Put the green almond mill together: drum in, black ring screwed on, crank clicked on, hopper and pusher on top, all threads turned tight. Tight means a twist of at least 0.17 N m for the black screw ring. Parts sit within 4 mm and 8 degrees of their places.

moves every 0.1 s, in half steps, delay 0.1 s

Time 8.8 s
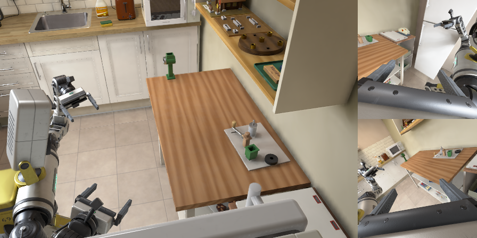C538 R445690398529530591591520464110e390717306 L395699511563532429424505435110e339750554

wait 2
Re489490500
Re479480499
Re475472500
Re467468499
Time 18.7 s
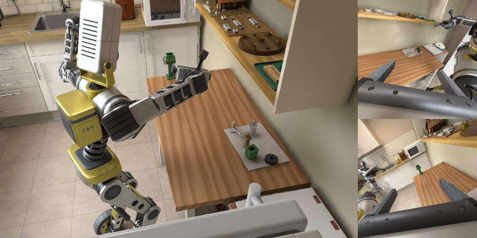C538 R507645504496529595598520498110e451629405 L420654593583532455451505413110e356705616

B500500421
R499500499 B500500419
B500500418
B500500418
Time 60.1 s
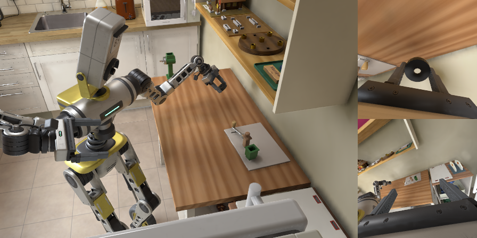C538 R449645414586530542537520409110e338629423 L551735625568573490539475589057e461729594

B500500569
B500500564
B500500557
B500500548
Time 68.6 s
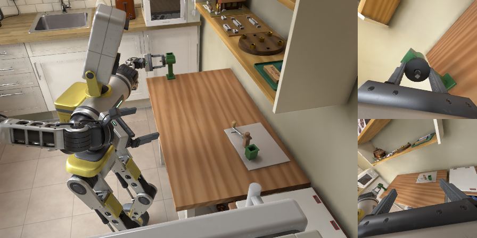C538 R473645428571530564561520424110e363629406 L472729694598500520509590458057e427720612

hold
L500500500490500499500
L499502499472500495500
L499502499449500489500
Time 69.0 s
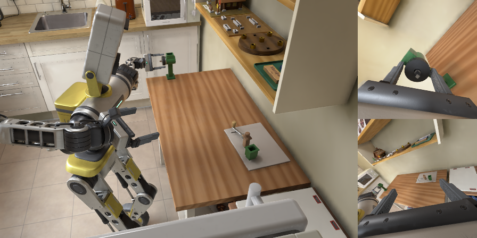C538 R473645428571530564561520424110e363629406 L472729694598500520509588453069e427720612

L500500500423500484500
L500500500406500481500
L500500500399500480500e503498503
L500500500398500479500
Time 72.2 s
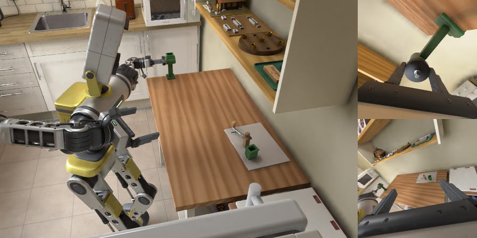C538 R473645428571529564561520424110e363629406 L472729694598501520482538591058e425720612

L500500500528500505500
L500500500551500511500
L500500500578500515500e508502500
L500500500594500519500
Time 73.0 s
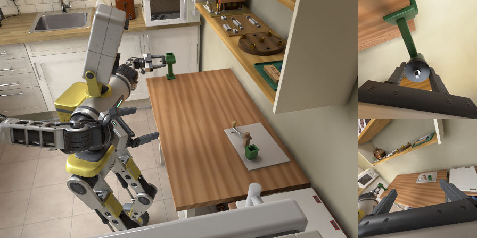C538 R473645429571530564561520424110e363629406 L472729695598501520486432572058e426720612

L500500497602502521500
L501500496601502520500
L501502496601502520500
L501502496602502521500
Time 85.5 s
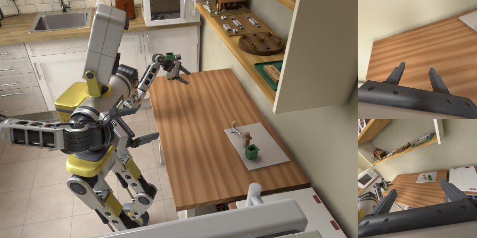C538 R473645428571529564561520424110e363629406 L514729631573567509483531406062e433740590

L570502417482486524495e547482529
L570502417483486523500e537464550
L570502417483486523497e536448566
L568506416483486523500e549436567
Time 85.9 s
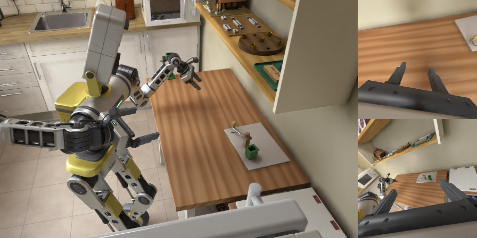C538 R473645428571530564561520424110e363629406 L529730613560580507490517402054e443733600

L570506414486484523500e566432559
L568506413486482523500e580426547
L565508413486482523495e594436521
L564510414486480523500e603460486
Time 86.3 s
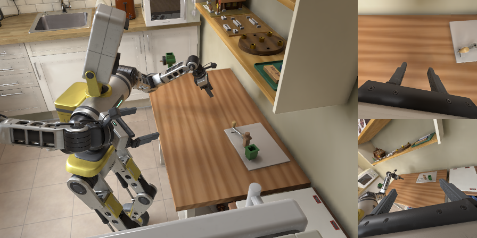C538 R473645428571529564561520424110e363629406 L544732594544590506501507400049e460718609

L564508412486480520500e603472463
L564508409486480520500e601468453
L562512407488478521500e597466444
L561514406488476521500e593464434
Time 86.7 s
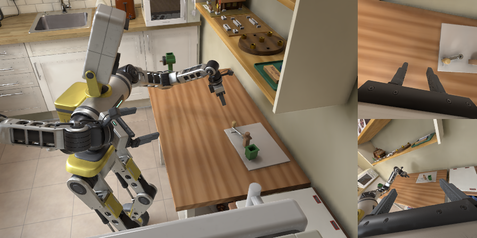C538 R473645428571530564561520424110e363629406 L557734576528596505517500401049e482711600

L558516403489476520500e585466424
L555518400490476519500e577472410
L552520398490474519500e571468402
L548526399492472520500
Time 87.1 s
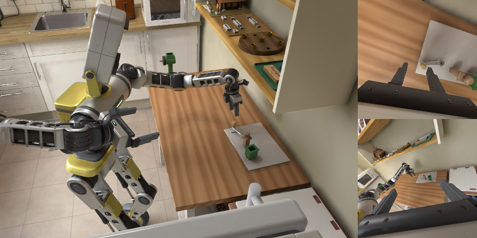C538 R473645428571530564561520423110e363629406 L569738556512599502536498407049e499704581

L544534406493472518500
L534548422495478514500
L522556443499484510500
L511548469499490504500
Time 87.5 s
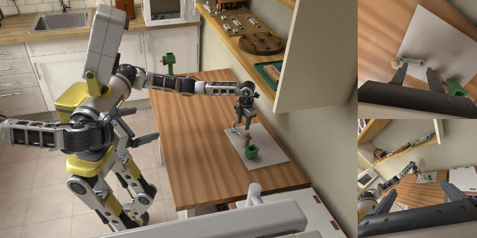C538 R473645428571530564561520424110e363629406 L576748540500600501552501415049e507697559

L504534487
L500520497
hold
hold
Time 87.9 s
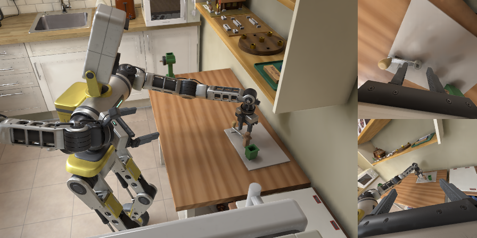C538 R473645428571530564561520424110e363629406 L577752539500600501553501415049e507698557

L500502500
hold
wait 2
L500510500
L500520500
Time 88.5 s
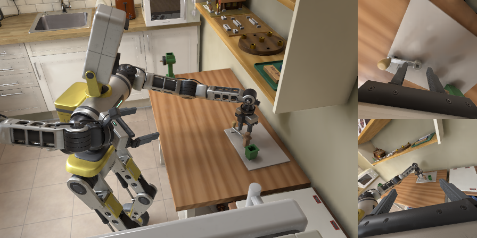C538 R473645428571530564561520424110e363629406 L577753539500600501553500415049e507698557

L500524500
L501520499
L501512499
L501508499
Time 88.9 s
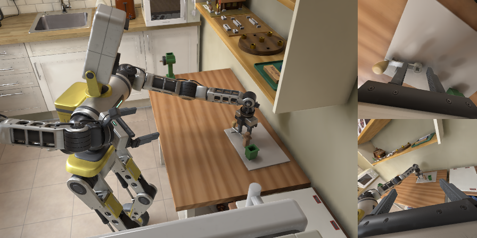C538 R472645428571529564561520424110e363629406 L577757539500600501553501415049e507698555

L501508499499500501500
hold
hold
hold
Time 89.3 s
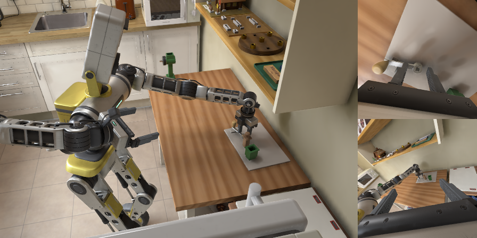C538 R472645428571529564561520424110e363629406 L577757539499600501553501415049e507698554

L501508499499500499463
hold
hold
hold
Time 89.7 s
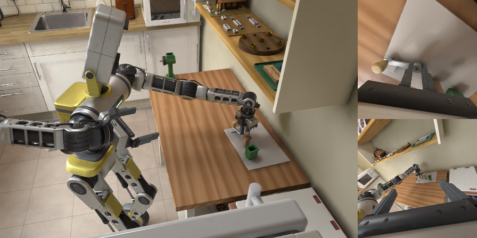C538 R472645428571529564561520424110e363629406 L577757539500600501553501415023e507698555

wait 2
L500492500
L499476501497500500500
L492454506487496499500
L480444514477490497500
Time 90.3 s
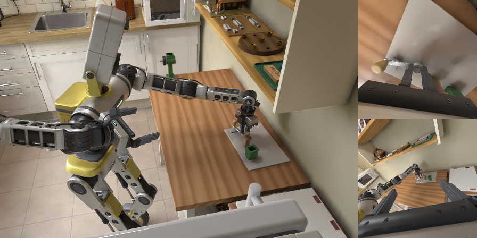C538 R473645428571529564561521424110e363629406 L576752539500600497554497416023e507699559

L465448533473482496500
L451456547473476496500
L439464560476474496500e440548601
L432470567479472496500e429544598
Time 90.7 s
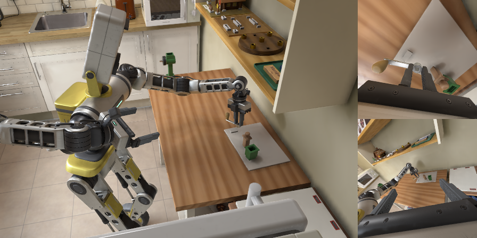C538 R473645428571529564561520424110e363629406 L567742548507597479566480428023e497708581

L429478576480470495500e419534597
L429482579483472495500
L427484580487474493500
L429488582491476492500
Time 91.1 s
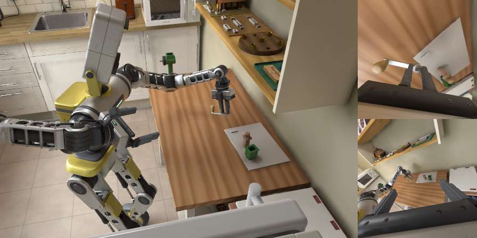C538 R473645428571530564561520424110e363629406 L551738565517594470578468446023e478714602

L430492580493476490500e398504568
L433494580496478490500e399514547
L433496580497480489500e400524525
L433496583498480487500e400536506
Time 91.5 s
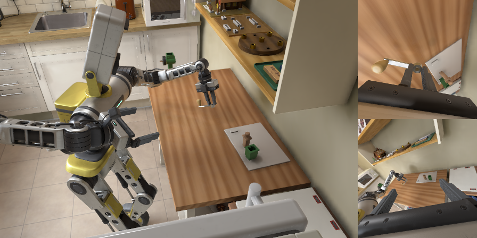C538 R473645428571529564561520424110e363629406 L536736582530590470582459461023e456716612

L432500587500478486500
L430502589503478486500
L429504590504480484500
L430504591504482482500
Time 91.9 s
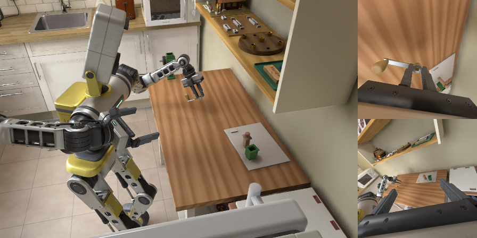C538 R473645428571530564561520424110e363629406 L521735600545586476582450472023e435725609

L432506590504482482500
L430506589504484482500
L430506589505484480500
L430504589504484479500
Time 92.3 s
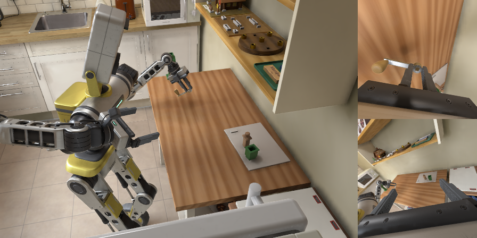C538 R473645428571529564561520424110e363629406 L506735619560579485576439480023e419731600

L429502587503484477500
L429502584500484477500
L429502584500484477500e476514468
L429500584501484476500e486512475
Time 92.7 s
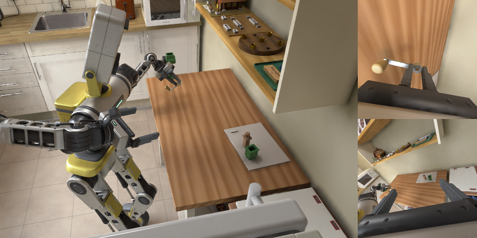C538 R473645428571529564561520424110e363629406 L491736638574567494566426488023e410734592

L430498583500484475500
L429496582498486473500
L426496582497486472500
L426496582497484472500
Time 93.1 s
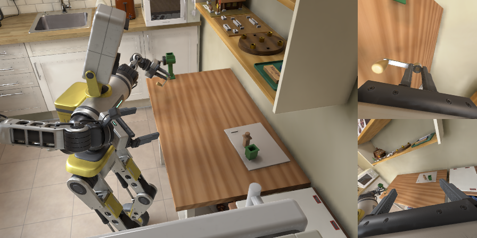C538 R473645428571529564561520424110e363629406 L475735656586551501551414495023e408734591

L426492579497484469500e506490517
L423492579495486468500e507484527
L423492576494486466500e505474538
L423490576494486466500e502464547
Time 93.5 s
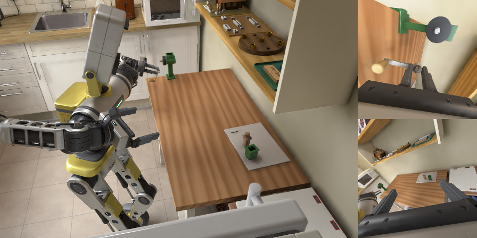C538 R473645428571529564561520424110e363629406 L458733673595528510528404503023e409730596

L433490569495488468500
L447490563498490470500
L470490551503492475500
L496492538505494480500
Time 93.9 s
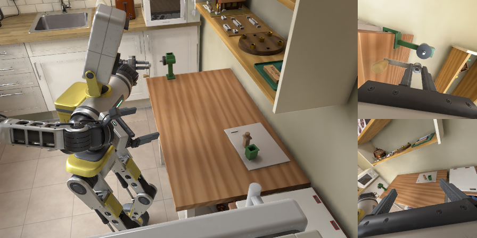C538 R473645428571529564561520424110e363629406 L446731686598506517505400505023e410719608

L516496524505496486500
L523498514
L520500505
L513500501
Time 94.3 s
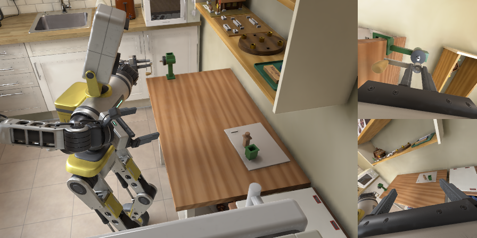C538 R473645428571529564561520424110e363629406 L450730690598499518498400503023e413716611

L504502501
L501502501
hold
hold
hold
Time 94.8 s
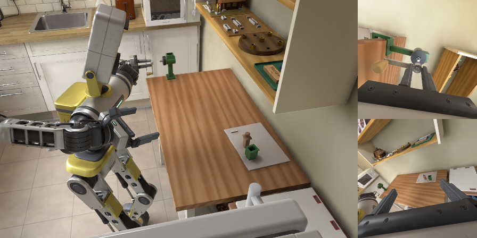C538 R473645428571530564561520424110e363629406 L451730690598499518499400503023e414716612

hold
L513498501
L524496504500498500500
L534494505499498499500
L535496507
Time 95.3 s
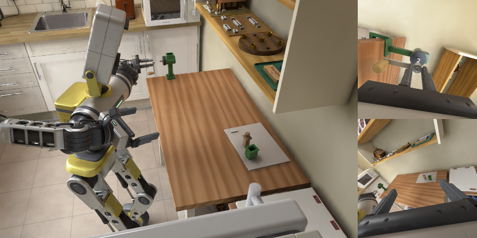C538 R473645428571530564561520424110e363629406 L455730691598499519498400503023e416718611

L531496505
L524498504
L517498503499500501500
L513500504
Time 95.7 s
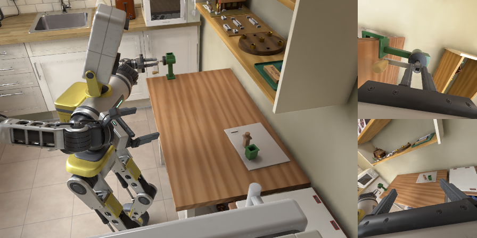C538 R473645428571530564561520424110e363629406 L461729692598499519499400504023e418719611

L511500503
L510500501
hold
hold
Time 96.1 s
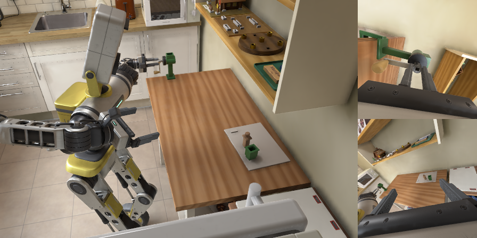C538 R473645428571530564561520424110e363629406 L463729692598500519499400504023e419719611

L500500500
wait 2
L504500501
L511500503
L514500503
L514500503
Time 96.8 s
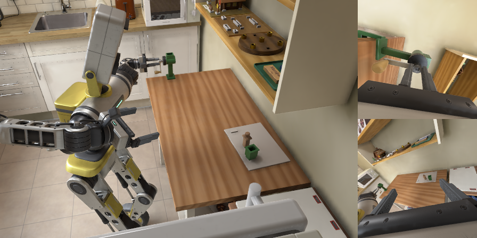C538 R473645428571530564561520424110e363629406 L464729693598499519499400504023e420719611

L516500504
L521500504
L524500504
L528500505
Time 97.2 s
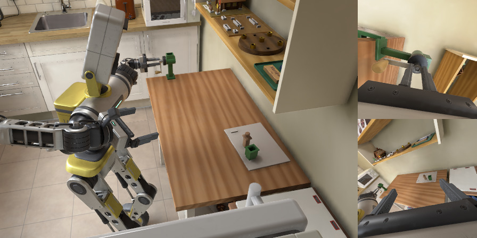C538 R472645428571529565561520424110e363629406 L464729693598499520498400504023e420719611

hold
L528498505
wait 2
L535498507
L541498507
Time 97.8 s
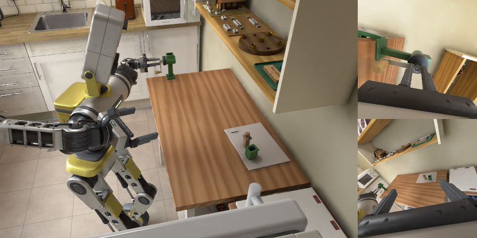C538 R472645428571529564561520424110e363629406 L464729693598499520498400504023e420719611

L544498509
L547498509
L547500509
hold
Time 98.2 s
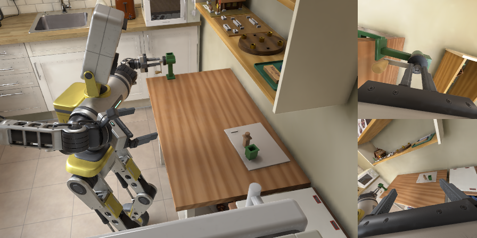C538 R471645428571529565561520424110e363629406 L465729693598499520498400505023e420719611

hold
L535500507
L524498504
L513500501
L503500500
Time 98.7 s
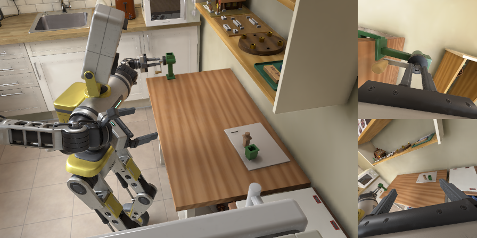C538 R472645428571529564561520424110e363629406 L465729693598500520499400505023e420719611

L499500499
L494500497
L491500497
R500500500
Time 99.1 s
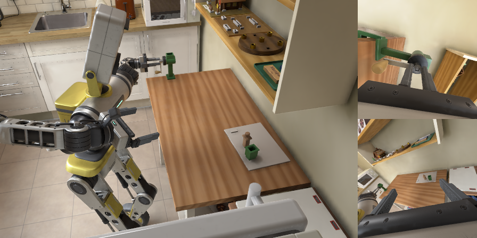C538 R473645428571530564561520423110e363629406 L464729693598500519499400504023e419719611

hold
hold
L496498499
L496498499
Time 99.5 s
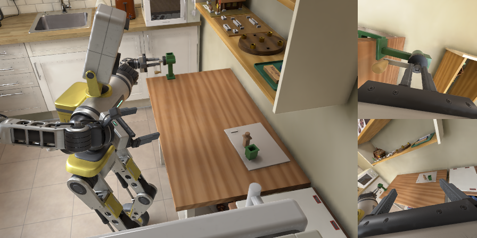C538 R473645428571530564561520424110e363629406 L464729693598500519499400504023e419719611

L499498499
hold
R499500499
hold
L503498500
L507498501500500500517
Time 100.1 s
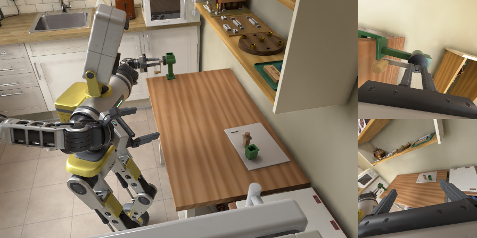C538 R473645428571530564561520424110e363629406 L464729693598500519499400504023e419719611

hold
L503500500
hold
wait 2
L486500497
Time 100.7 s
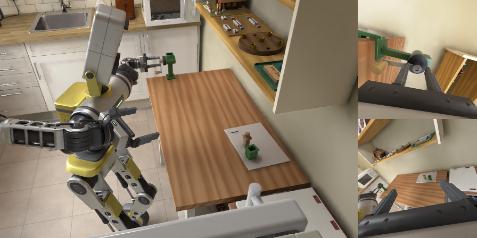C538 R473645428571529564561520424110e363629406 L465729693598500519499400504040e419719611

R500500500 L473500490500502500500
L470500476506506506500
L480500461511512511500
L503498439519518515500
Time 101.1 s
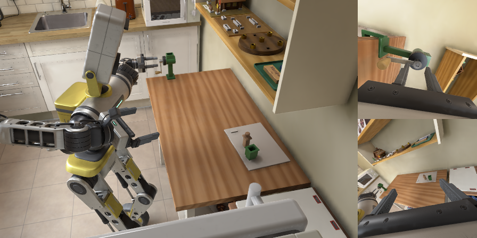C538 R473645428571530564561520424110e363629406 L460729689599502516502400501040e415721608

L526498419521520518500
L543496408524520518500e491554441
L551496402526520519500e498548442
L557496402527522518500e499540449
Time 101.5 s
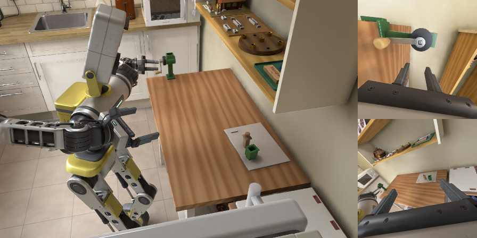C538 R473645428571530564561520424110e363629406 L466728672599514504515402483040e412731596

L558496403526522517500e498530456
L560494404527524515500e498524462
L560494404527524515500e500520469
L561496406526526514500e503516475
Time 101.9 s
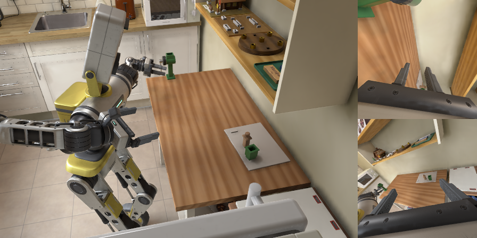C538 R473645428571530564561520424110e363629406 L479727650596528492523411461040e412737587

L561496406526526511503e504512482
L562496407526526511500e505510486
L562496407526526511505e510506493
L561494409524528510500e513504501
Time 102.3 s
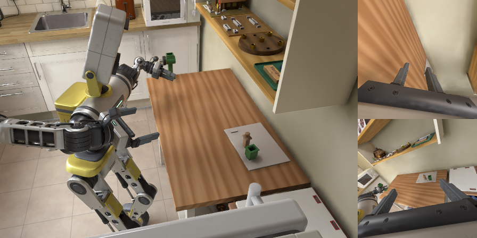C538 R473645428571530564561520424110e363629406 L492727630590539481521422441046e413739584

L563494410524530507504e517502508
L565496410524530507500e523500514
L565496410524528507504
L564496412523528505500
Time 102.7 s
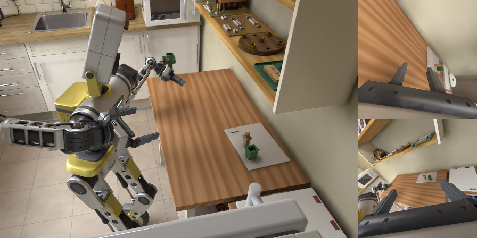C538 R473645428571530564561520424110e363629406 L506726610582549470511436424054e418739587

L565494413521530504503
L565494413520532503500
L565496413520532503504
L564498412520532503500
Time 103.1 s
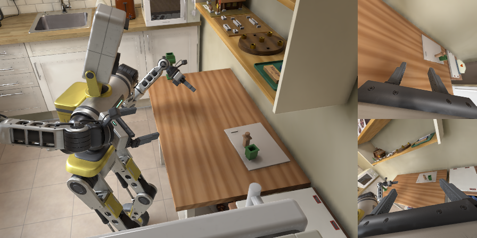C538 R473645428571530564561520424110e363629406 L521725591572557461494450414061e428737595

L565498410521532501503
L564498412520532500500e581476529
L564500412518532498504e587474523
L564502412518532498500e591468519
